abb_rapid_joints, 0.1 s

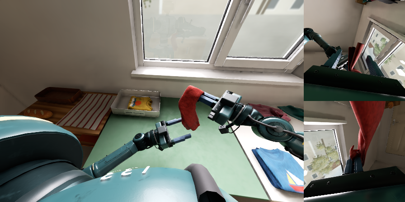R joints 69 55 -81 123 -60 -1 -53, 449 -12 391, 40 92 0, -91 39 -15, 4. L joints -5 19 -30 108 136 -28 63, 400 -5 233, 51 -81 30, 85 53 0, 75. Torso joints 471. Base. Head 22 42. Camera 107 31 626, 69 28 -67, 38 -93 0
T_ROB_R: MoveAbsJ [68.5,55.1,-80.7,123.1,-60.2,-0.9,-53.4], vmax, fine, tool0;
T_ROB_R: g_MoveTo 3.9;
T_ROB_L: MoveAbsJ [-5.2,19.5,-29.5,108.3,135.7,-28.0,63.4], vmax, fine, tool0;
T_ROB_L: g_MoveTo 74.9;
Set_torso [470.9];
Set_base [0.0,0.0,0.0];
Set_head [22.1,41.9];

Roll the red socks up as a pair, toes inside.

T_ROB_R: MoveAbsJ [68.5,55.1,-80.7,123.1,-60.2,-0.9,-53.3], vmax, fine, tool0;
T_ROB_R: g_MoveTo 0.5;
T_ROB_L: MoveAbsJ [-2.1,18.2,-31.8,107.3,134.4,-25.5,64.7], vmax, fine, tool0;
Set_base [0.0,-0.1,0.0];
Set_head [22.0,42.0];
